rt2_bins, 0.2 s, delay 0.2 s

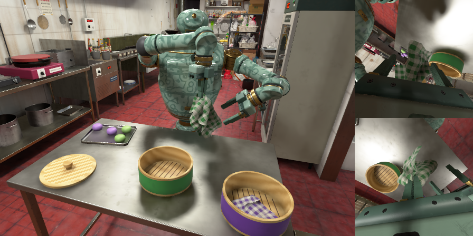R 535 33 285, 0 0 -100, -59 80 1, 3. L 521 140 195, -24 -74 -62, 95 -4 -32, 90. Base. Camera 1356 -50 554, -91 -2 -42, -2 100 1

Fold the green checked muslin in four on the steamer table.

0 128 128 128 128 128 128 245 126 121 122 128 128 128 47 128 128 128
